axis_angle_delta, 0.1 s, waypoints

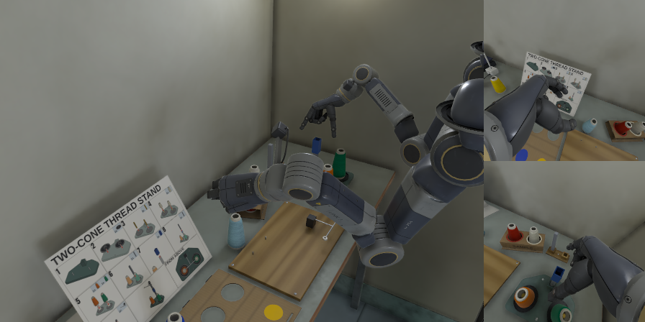R 544 -280 204, -1 37 -93, 100 6 2, 71, tips 15 -11 123, 15 106 124, 6 44 75, -10 41 66, -21 39 60. L 501 300 321, 42 -56 -71, -80 -60 0, 57, tips 15 -10 124, 24 -83 126, 6 -83 125, -10 -40 66, -22 -39 59. Base. Camera 78 919 865, 47 -71 -53, -84 -54 -2

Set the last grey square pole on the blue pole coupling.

right position: 0.9 0.4 0.6; rotation: -0.88 -0.09 0.47 0.1; gripper: 5.5; thumb: 0.0 1.4 0.1; index: 0.0 -1.0 0.2; middle: 0.0 0.0 0.0; ring: 0.0 0.0 0.0; little: 0.0 0.0 -0.1
left position: 0.0 0.1 0.0; rotation: 0.46 -0.89 -0.02 0.4; gripper: 5.7; thumb: 0.0 0.1 0.0; index: 0.0 0.0 0.0; middle: 0.0 0.0 0.0; ring: 0.0 0.0 0.0; little: 0.1 0.0 -0.1
base: 0.0 0.0 0.0
